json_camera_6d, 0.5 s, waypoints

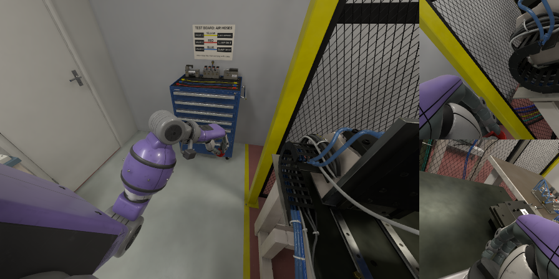R 779 489 -28, 1 78 63, 51 54 -67, 51, tips 12 13 124, 25 78 125, 7 80 125, -10 43 56. L 35 40 503, 24 63 74, -78 58 -24, 0, tips 16 -41 122, 23 -56 125, 6 -57 124, -10 -43 56. Base. Head 26 39. Camera 1433, 0 -78 -63
{"right": {"position": [0.779, 0.489, -0.028], "rotation": [0.861, -0.323, 0.392, 0.508, 0.538, -0.673], "gripper": 0.051, "thumb": [0.012, 0.013, 0.124], "index": [0.025, 0.078, 0.125], "middle": [0.007, 0.080, 0.125], "ring": [-0.010, 0.043, 0.056]}, "left": {"position": [0.035, 0.040, 0.503], "rotation": [0.581, 0.514, -0.631, -0.777, 0.581, -0.242], "gripper": 0.000, "thumb": [0.016, -0.041, 0.122], "index": [0.023, -0.056, 0.125], "middle": [0.006, -0.057, 0.124], "ring": [-0.010, -0.043, 0.056]}, "base": [0.000, 0.000, 0.000], "head": [0.449, 0.680]}

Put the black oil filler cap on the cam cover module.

{"right": {"position": [0.779, 0.489, -0.027], "rotation": [0.862, -0.321, 0.392, 0.507, 0.538, -0.673], "gripper": 0.066, "thumb": [0.014, 0.006, 0.124], "index": [0.024, 0.086, 0.125], "middle": [0.007, 0.087, 0.125], "ring": [-0.010, 0.042, 0.061]}, "left": {"position": [0.035, 0.040, 0.504], "rotation": [0.581, 0.514, -0.631, -0.777, 0.581, -0.242], "gripper": 0.000, "thumb": [0.016, -0.049, 0.119], "index": [0.022, -0.052, 0.122], "middle": [0.006, -0.053, 0.122], "ring": [-0.010, -0.042, 0.056]}, "base": [0.000, 0.000, -0.001], "head": [0.457, 0.675]}
